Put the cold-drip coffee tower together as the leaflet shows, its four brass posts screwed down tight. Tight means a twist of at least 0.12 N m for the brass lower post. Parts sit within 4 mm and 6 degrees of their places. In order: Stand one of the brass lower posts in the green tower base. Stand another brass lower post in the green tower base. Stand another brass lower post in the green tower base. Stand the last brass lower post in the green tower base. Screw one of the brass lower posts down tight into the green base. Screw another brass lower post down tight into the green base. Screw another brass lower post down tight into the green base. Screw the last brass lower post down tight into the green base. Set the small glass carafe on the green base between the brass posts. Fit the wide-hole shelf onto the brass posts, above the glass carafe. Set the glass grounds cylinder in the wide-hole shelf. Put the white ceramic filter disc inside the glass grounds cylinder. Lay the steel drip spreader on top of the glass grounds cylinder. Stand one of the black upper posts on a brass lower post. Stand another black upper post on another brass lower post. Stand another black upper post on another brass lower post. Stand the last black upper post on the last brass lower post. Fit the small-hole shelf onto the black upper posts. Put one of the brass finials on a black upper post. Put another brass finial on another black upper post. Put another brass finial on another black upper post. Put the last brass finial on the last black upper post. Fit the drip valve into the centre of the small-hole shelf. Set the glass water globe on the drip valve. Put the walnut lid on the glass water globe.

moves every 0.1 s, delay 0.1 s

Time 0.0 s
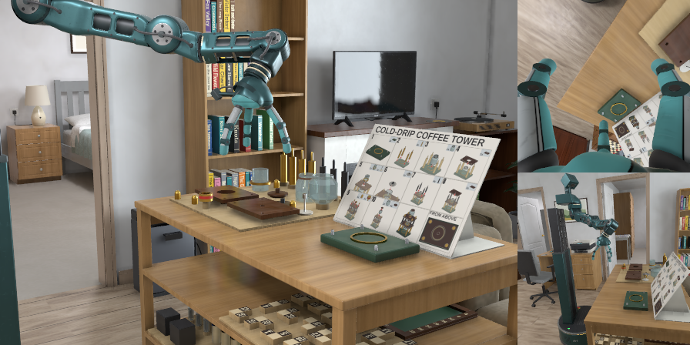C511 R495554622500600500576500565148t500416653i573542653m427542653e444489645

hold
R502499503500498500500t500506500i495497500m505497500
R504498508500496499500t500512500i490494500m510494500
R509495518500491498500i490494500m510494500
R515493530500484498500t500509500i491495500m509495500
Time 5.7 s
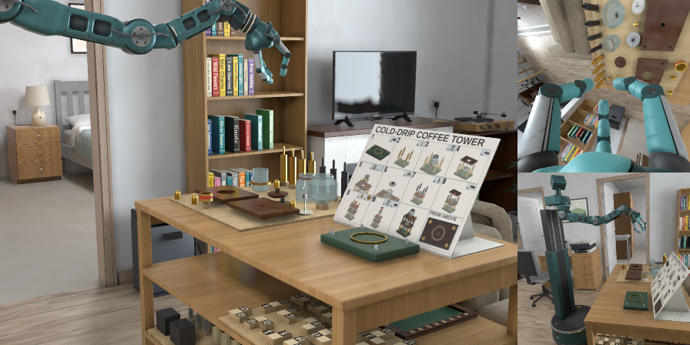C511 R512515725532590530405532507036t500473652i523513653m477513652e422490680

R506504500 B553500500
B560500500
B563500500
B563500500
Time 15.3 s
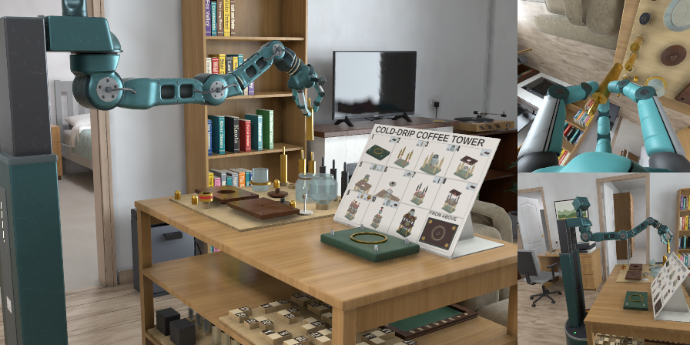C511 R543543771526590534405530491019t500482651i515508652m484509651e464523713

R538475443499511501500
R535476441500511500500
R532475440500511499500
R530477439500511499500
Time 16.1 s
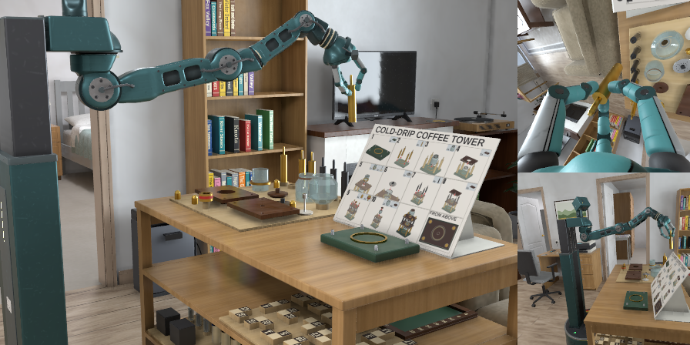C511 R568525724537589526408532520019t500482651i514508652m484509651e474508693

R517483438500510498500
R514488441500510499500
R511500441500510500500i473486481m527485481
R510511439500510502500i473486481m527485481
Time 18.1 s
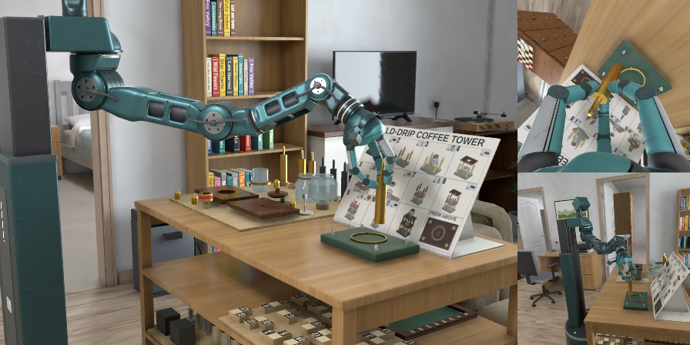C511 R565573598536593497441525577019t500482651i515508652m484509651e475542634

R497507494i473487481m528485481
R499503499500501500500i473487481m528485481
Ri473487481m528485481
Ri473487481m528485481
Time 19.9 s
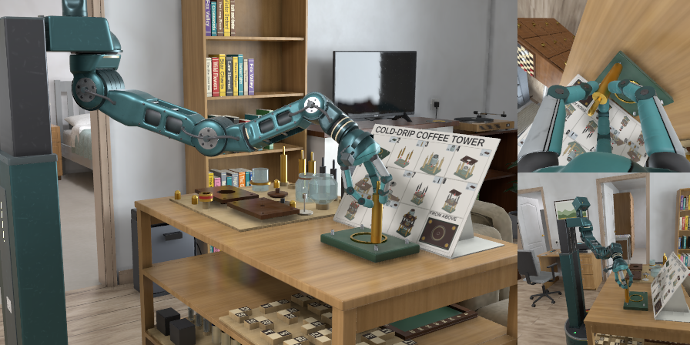C511 R564581596538593496443526578019t500482651i514508652m484509651e472550634

R499505500i472487481
R499506500i472487481
R500506500i472487481m528485480
Ri472487481m528485480
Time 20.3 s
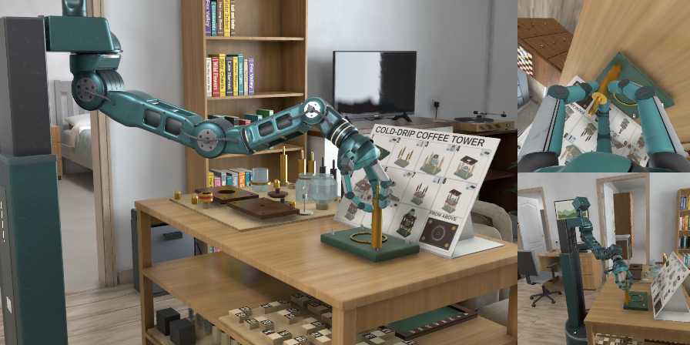C511 R564584596538593496443526578019t500482651i514508652m484509651e472551634

R500501501i472487481
Ri472487481
Ri472487481
Ri472487482m528485481
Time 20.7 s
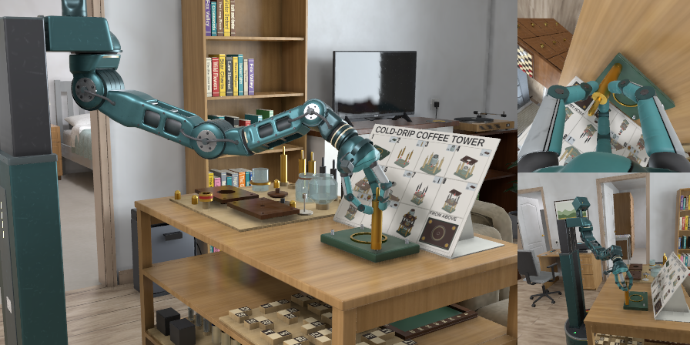C511 R563584596538593496443526578020t500481652i515509652m484509652e471552634

Ri472488482m528485481
Rt500515492i478490487m522488486
Rt500505498i492497497m508496497
Rt500499500i501500500m499500500
Rt500499500
Rt500499500i501501500m499501500
Rt500498500i502501500m498501500
Rt500495500i506503500m496502500
Rt500494500i507504500m495503500
Rt500496500m497502500
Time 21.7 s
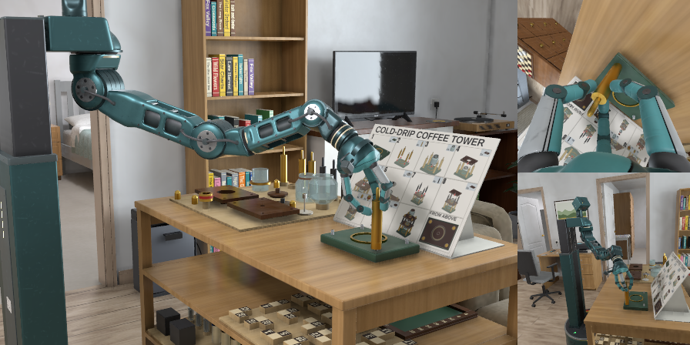C511 R564585596538593497443526578029t500477652i519511652m480511652e471552634

Ri503501500
hold
Rm499500500
R500498500
R500493500
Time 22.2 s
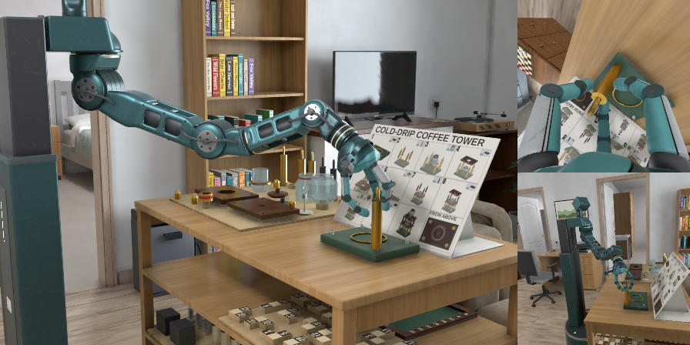C511 R564584596538593496443526578036t500474652i523513652m478513652e471551634

R500485500
R500471500
R500459500
R502453503500499500500
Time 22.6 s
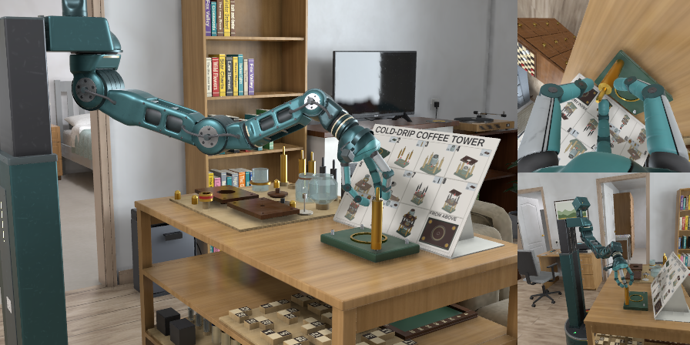C511 R564576596538593496443526578036t500474652i523513652m477513652e472549634

R503455509500498500500
R507462523499495501500
R512470537499492501500
R516480553499488501500
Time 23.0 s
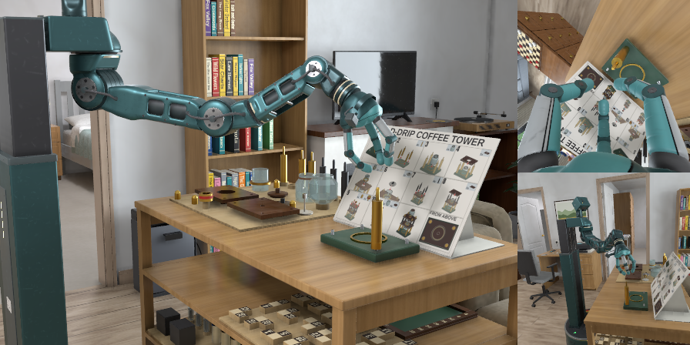C511 R566559602537593498439526575036t500474652i523513652m477513652e476538635

R518487564498486501500
R517490570498485502500
R514490570498486502500
R510490568498486501500
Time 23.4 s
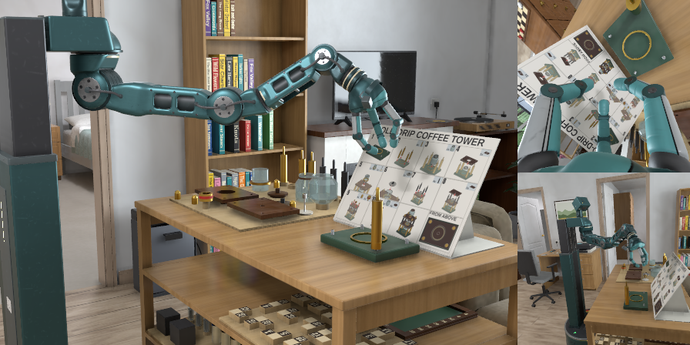C511 R573553632535594503424527559036t500474652i523513652m477513652e480531649

R507491566498486501500
R504490567499486501500
R502490569499486501500
R499490571498485500500
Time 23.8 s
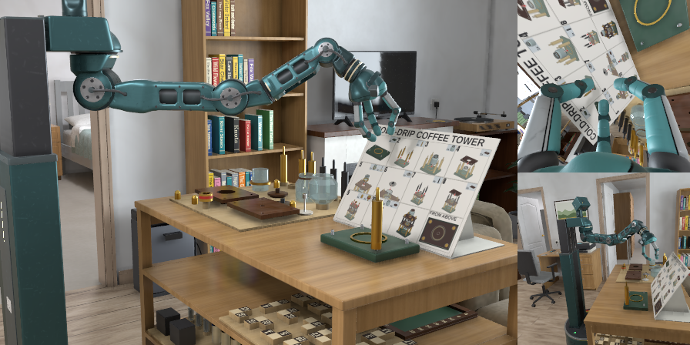C511 R575549660532594507413527542036t500474652i523513652m477513652e481527663

R497490572498485501500
R494490571498485501500
R491491570498485501500
R488497567498486500500
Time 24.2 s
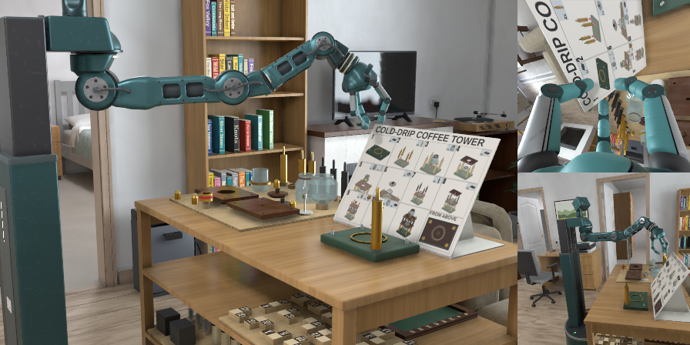C511 R573545690529595510406527521036t500474652i523513652m477513652e480521677

R486502565498486500500
R483510564498486501500
R481516565498486501500
R478521565498486500500
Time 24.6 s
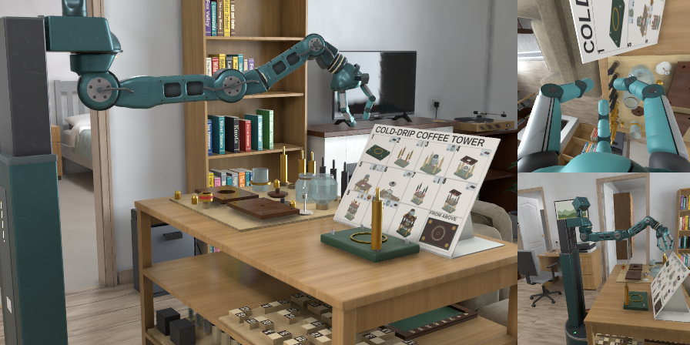C511 R568547714527596513404526504036t500474652i523513652m477513652e478522686

R475522564499486500500
R473522562499486500500
R471522561498486500500
R469522558498486500500
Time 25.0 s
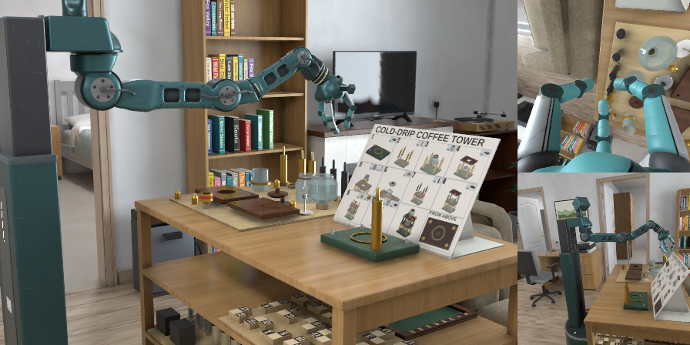C511 R557556740524596515405526484036t500474652i523513652m477513652e472529699

R469522554498487501500
R470521548499488500500
R472521542499489500500
R480519529499492500500
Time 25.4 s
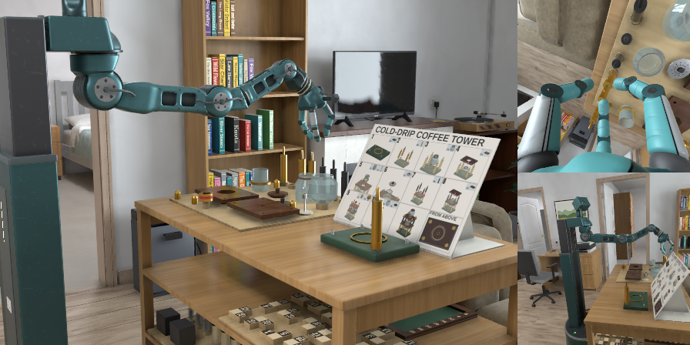C511 R544566762521596516410525466036t500474652i523513652m477513652e466534709

R488513517
R495507507500498500500
hold
hold
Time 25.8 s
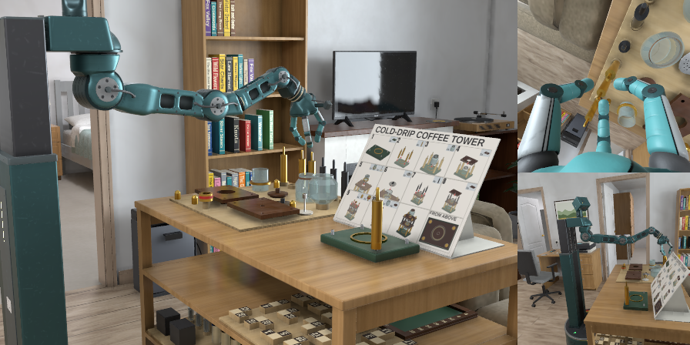C511 R540570769520597517412525460036t500474652i523513652m477513652e462537713

hold
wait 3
R500500499
hold
hold
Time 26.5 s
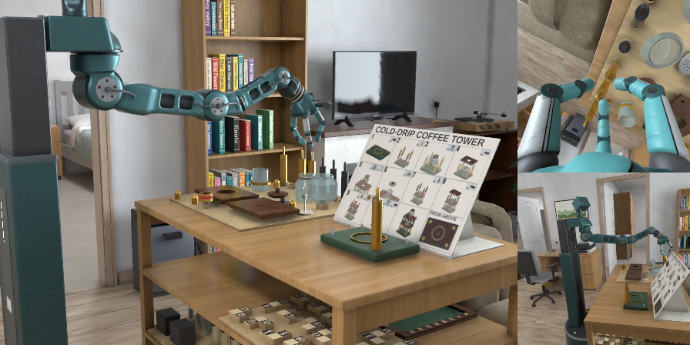C511 R540570768520597517412525460036t500474652i523513652m477513652e463537713

R500501500
hold
hold
R502502499
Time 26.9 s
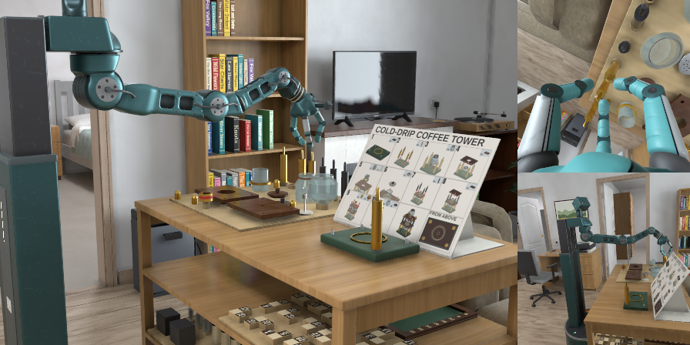C511 R540570768520597517412525460036t500474652i523513652m477513652e463537713

R504505499
R504512499500501500500
R503518500
R501526500
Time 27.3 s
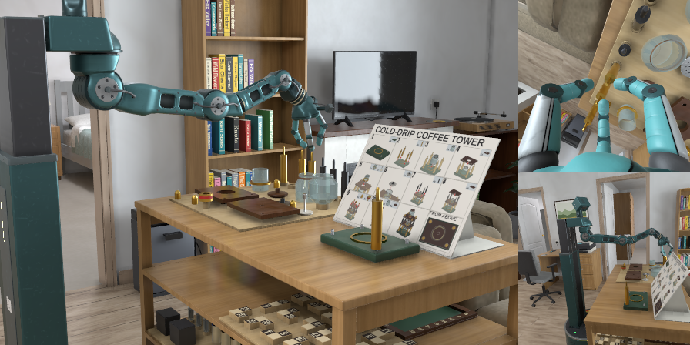C511 R541574768520597517412525461036t500474652i523513652m477513652e463537712

R501530500500500500500
R500531499
R500526499t500502500i498499500m501499500
R500518500t500507500i493496500m506496500
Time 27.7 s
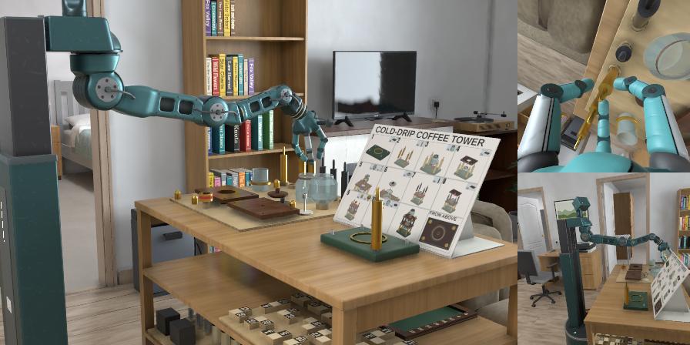C511 R541587768520597516411525461036t500474652i523513652m477513652e462542712

R500508500t500511500i490494500m509495500
Rt500511500i490494500m510494500
Rt500503499i496498498m504498498
Rt500508495i488493492m512493493
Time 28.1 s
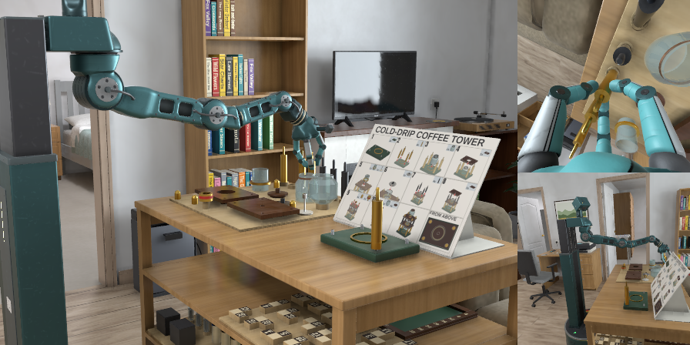C511 R541589768520597517412525461021t500482653i516509653m483510653e462543712

Rt500516490i479488485m521488485
Rt500518490i476486484m523486484
Ri477487485m523487485
hold
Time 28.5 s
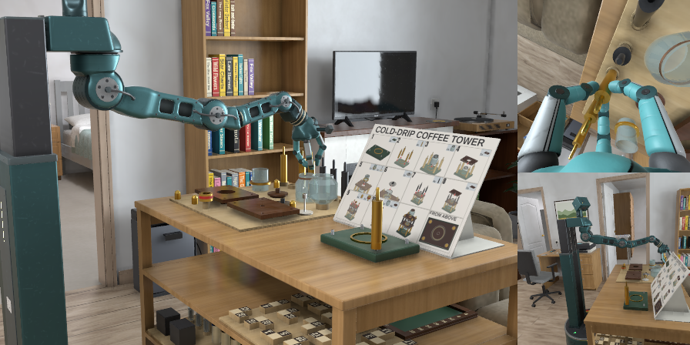C511 R541589768520597516411525461018t500483651i515509651m485509651e462543712

Rm522487486
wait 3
R500499501
hold
hold
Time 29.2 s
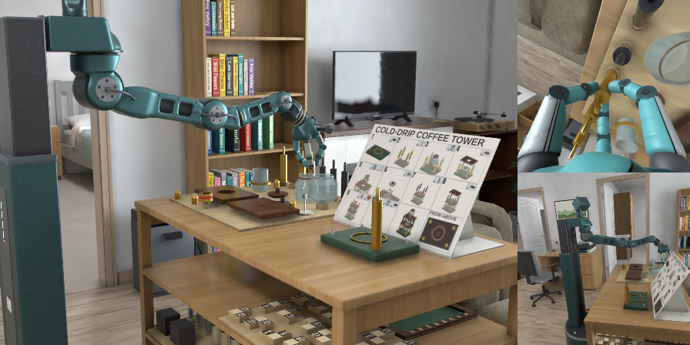C511 R541589768520597516411525461018t500483651i515509651m485509651e462543712

R500499500
hold
R500495500
R500489500
R500478500
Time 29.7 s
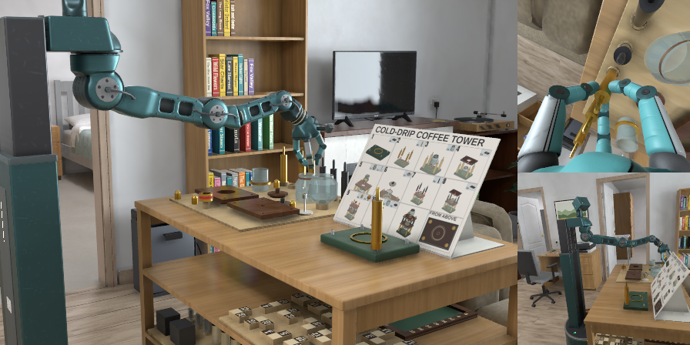C511 R541587768520597516411525461018t500483651i515509651m485509651e462542712

R500465500
R502452497500501500500t500518490i475485483m525486483
R503446492500502500500t500519489i474485482m526485482
R507444483500505500500
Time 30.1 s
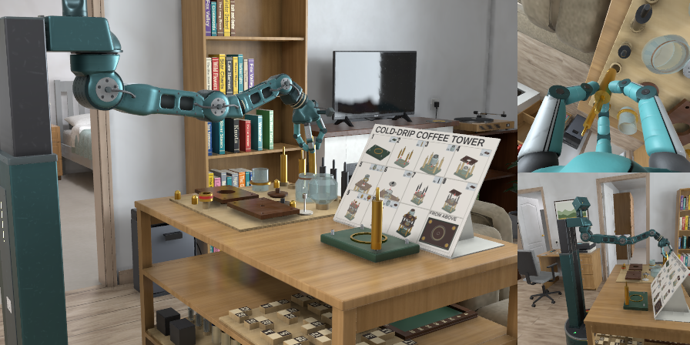C511 R542573767520597516411525462018t500484651i515509651m485509651e463537712

R511445474500507501500
R515451464500511501500
R517462453499514501500
R518476444499516501500
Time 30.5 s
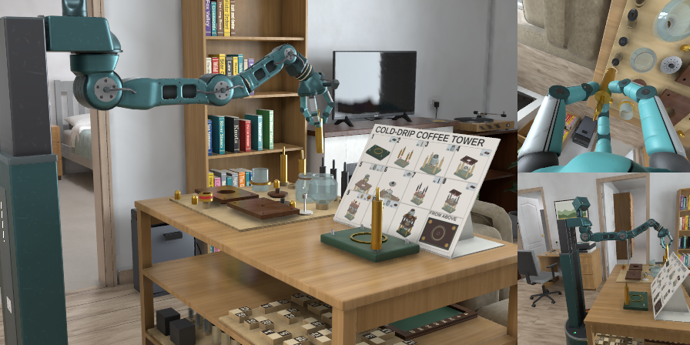C511 R548550753521597513406524475018t500484650i515509651m485509651e468524708

R519486437499518501500
R518493434500519502500
R515493433500520502500
R511493434499519501500
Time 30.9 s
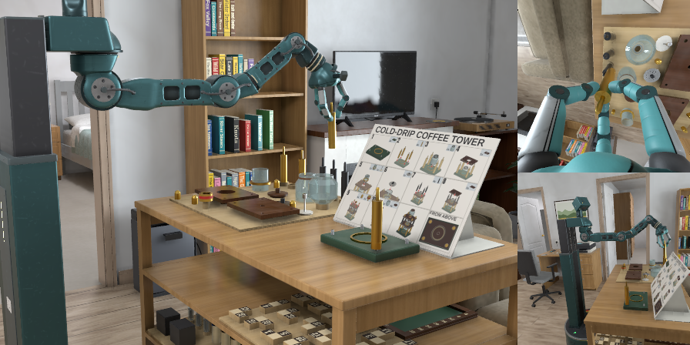C511 R555546726522597508402522501018t500484650i515509651m485509651e473527697

R508494437499518501500
R506497438499518501500
R504501436499519501500
R500509434499520501500
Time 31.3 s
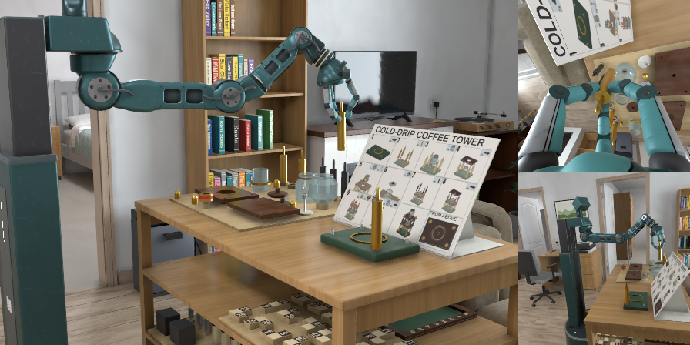C511 R558544699522597501406521527018t500484650i515509651m485509651e477530687

R498516434500520501500
R495522436500520501500
R493525437499519501500
R489527438499519501500
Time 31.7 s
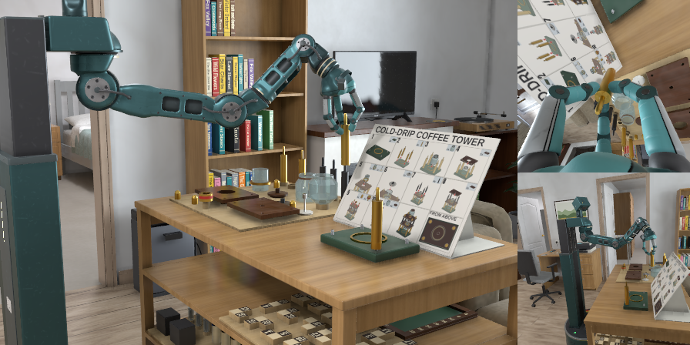C511 R556552675521598496415520549018t500484650i515509651m485509651e478538678

R487527438499520501500
R485527439499520501500
R483526440499519500500
R481526445500518500500
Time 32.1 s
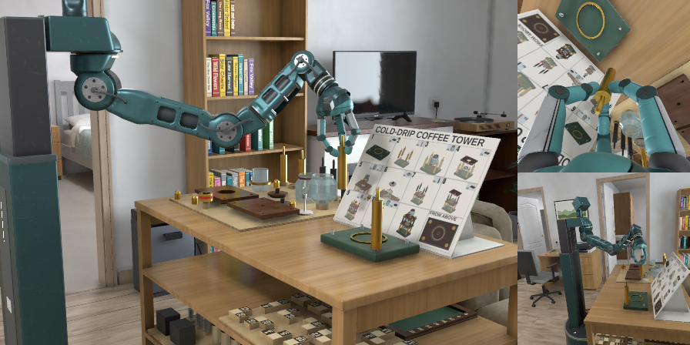C511 R550564646518598489435520573018t500484650i515509651m485509651e476552664

R481526451500517501500
R485523463499513501500
R490517477499508501500
R495510490499504500500
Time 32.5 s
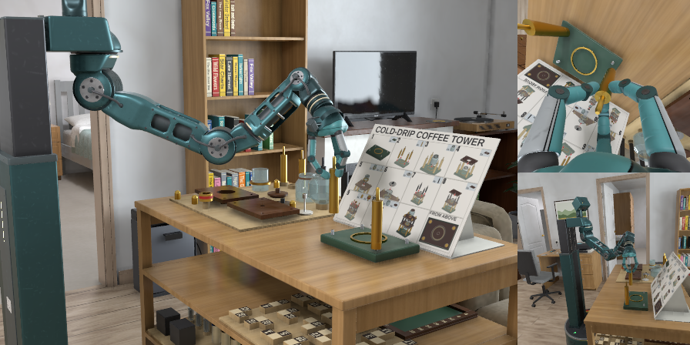C511 R543574630515598486449520584018t500484650i515509651m485509651e473560657

R498504497
hold
R499499500
hold
Rt500518490m526486482
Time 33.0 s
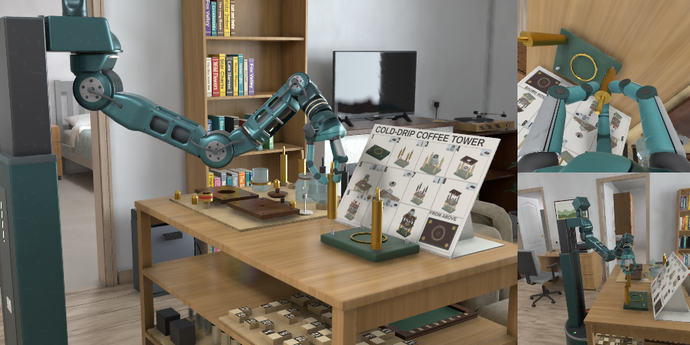C511 R543575629515598485451520585018t500484650i515509651m485509651e472561656

Rm527486482
Rm527486482
Rm527486482
Rm527486482
Rm527486482
R501502500501500500500m527486482
R502507500i473486482m527486482
R502512499502500501500i473486482m527486482
R501513499i473486482m527486482
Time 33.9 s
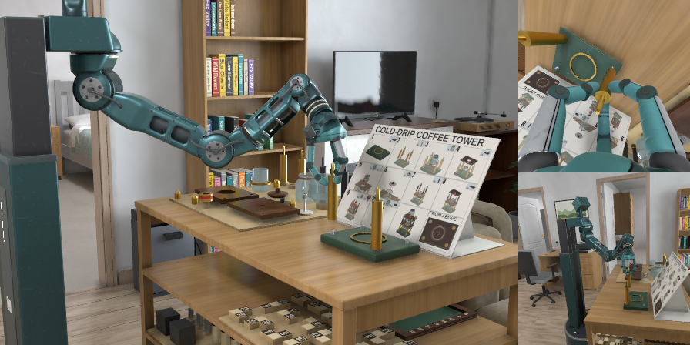C511 R543577629515598486451519585018t500484650i515509651m485509651e472561656

R501511499t500518491i473486482m527486482
R500508500i473486482m527487482
R500506500i473486482m527487482
R500505500t500518490i473486482m527487482
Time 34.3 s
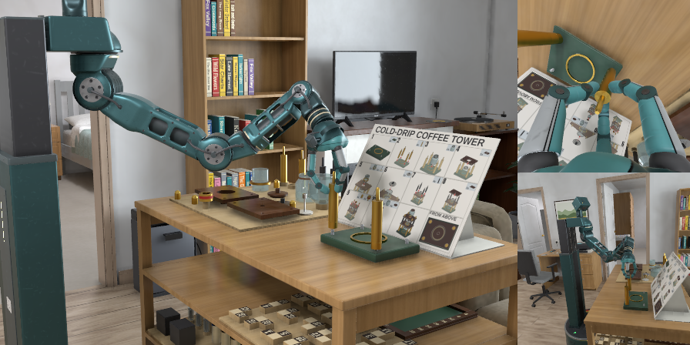C511 R544581629514598487450518585018t500484651i515509651m485509651e471563656

R500506500i473486482m527487482
R499506500i473486482m527487482
R499507501i474486482m527487482
Ri474486482m527487482
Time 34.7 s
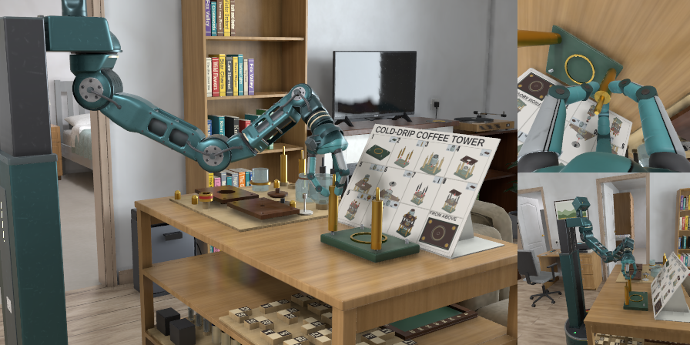C511 R543583629515598487451519585018t500484651i515509651m485509651e470564656

Ri474486482m527487482
Ri474486482m527487482
Ri474486482m527487482
Ri474486482m527487482
Ri474486482m527487482
R500503500i474486482m527487482
R500495500i474486483m527487482
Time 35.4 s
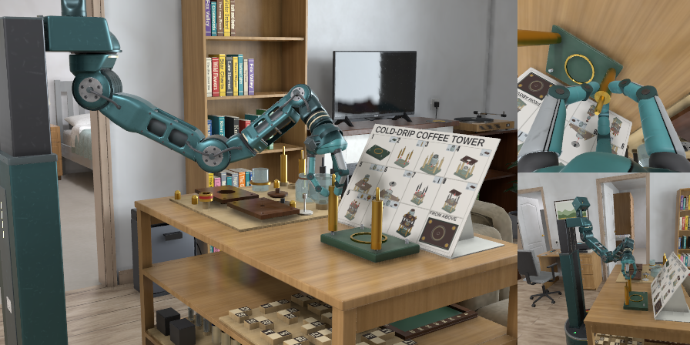C511 R544583629515598487451519585018t500484651i515509651m485509651e470564656

R501488500i474486483m527487482
R501481499i474486482m527487482
R499483500i473486482m527487482
Ri473486482m527487482
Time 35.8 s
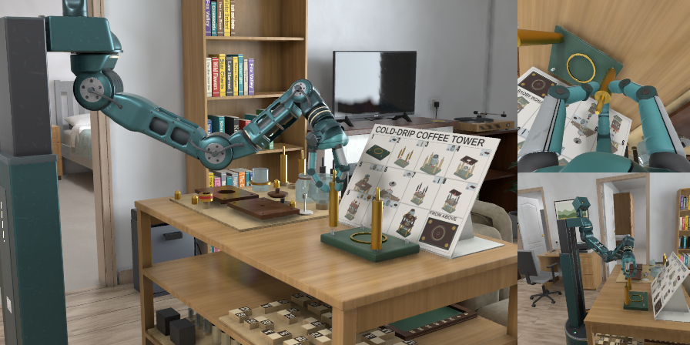C511 R544578629514598487450518585018t500484651i515509651m485509651e472560655

Ri473486482m527487482
R500500500i473486482m527487482
Ri473486482m527487482
Ri473486482m527487482
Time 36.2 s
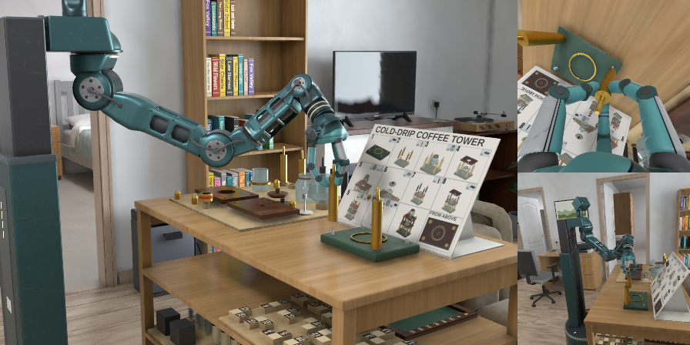C511 R544577629514598487450518585018t500484651i515509651m485509651e472560656

Ri473486482m527487482
Ri473486482m527487482
Ri473486482m527487482
Ri473486482m527487482
Ri473486482m527487482
Ri473486482m527487482
Ri473486482m527487482
Ri473486482m527487482
Ri473486482m527487482
Ri473486482m527487482
Ri473486482m527487482
Ri473486482m527487482
R499500500i473486482m527487482
R500503500i473486482m527487482
R500507500499500499500i473486482m527487482
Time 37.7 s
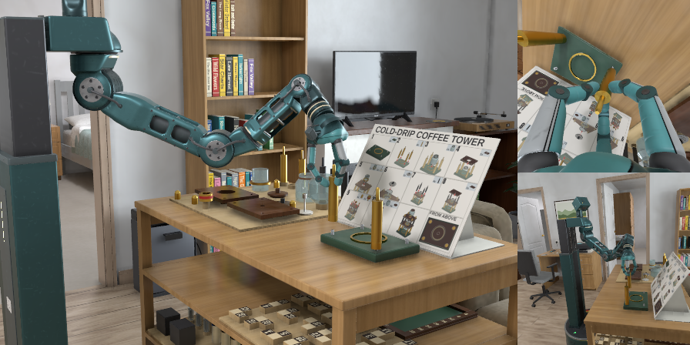C511 R543577629514598487450518585018t500484651i515509651m485509651e472561655

R500509500i473486482m527487482
R499509501i473487482m527487482
R500508500i473487482m527488482
R500507500i473487482m528488482
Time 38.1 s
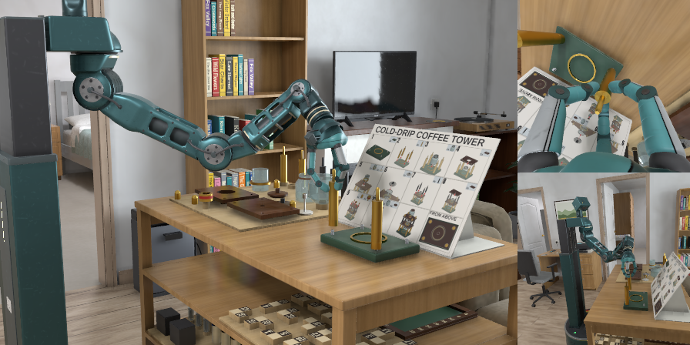C511 R544580629515598486451519585018t500484651i515509651m485509651e471563656

R500506500i473487482m528488482
R499505500i473487482m528488482
R499505500i473487482m528488482
R500507500i473487482m528488482
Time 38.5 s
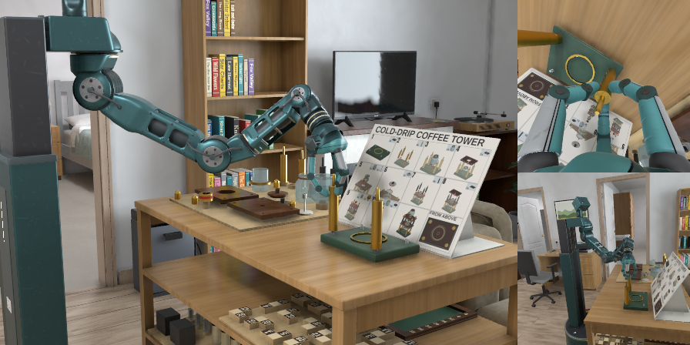C511 R544582629515598486451519585018t500484651i515509651m485509651e470564656

R500507500i473487482m528488482
Ri473487482m528488482
R500507500i473487482m528488482
Ri473487482m528488482
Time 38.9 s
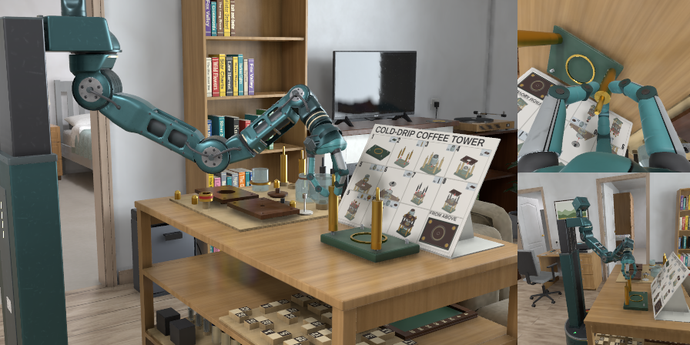C511 R544583629516598486451520585018t500484651i515509651m485509651e470565656

Ri473487482m528488482
Ri473487483m528488482
R500506500i473487483m528488482
R500499500i473487482m528488482
R500492500i473487482m528488482
R500484500i473487482m528488482
R500480500i473487482m528488482
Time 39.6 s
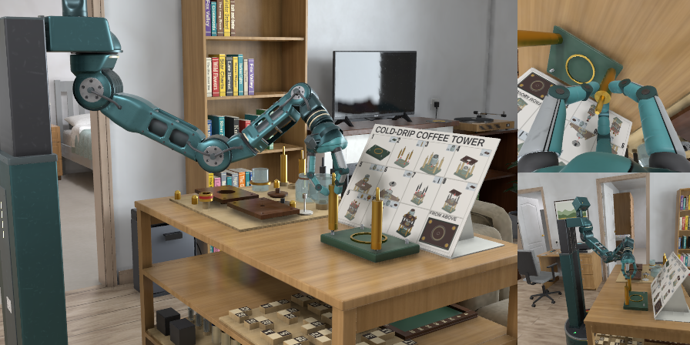C511 R544580629515598486450519585018t500484651i515509651m485509651e471563656

R499487500i473487482m528488482
Ri473487482m528488482
R500500500t500517491i473487482m528488482
Ri473487482m528488482
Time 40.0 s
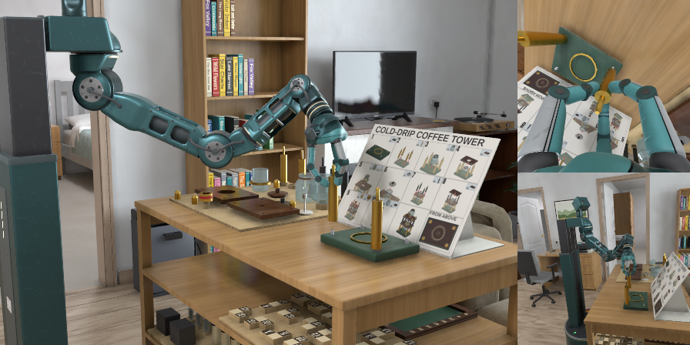C511 R544577629515598486451519585018t500484651i515509651m485509651e472561656

Ri473487482m528488482
Ri473487482m528488482
Ri473487482m528488482
Ri473487482m528488482
Ri473487482m528488482
Ri473487482m528488482
Ri473487482m528488482
R499503500i473487482m528488482
R500507500i473487482m528488482
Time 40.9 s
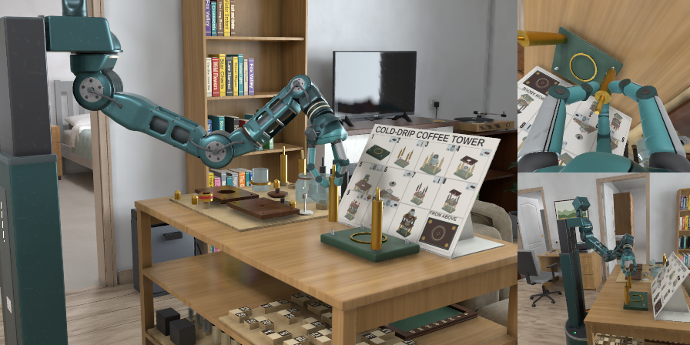C511 R544577629515598486451519585018t500484651i515509651m485509651e472561656

R500509500i473487482m528488482
R500508500i473487482m528488482
R500507500i473487482m528488482
R500507500i473487482m528488482
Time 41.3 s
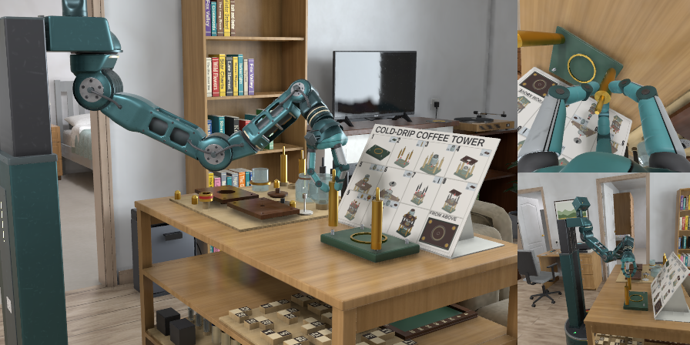C511 R544580629515598486451519585018t500484651i515509651m485509651e471563656

R499506500i473487482m528488482
R499505500i473487482m528488482
R500505500i473487482m528488482
R500505500i473487482m528488482
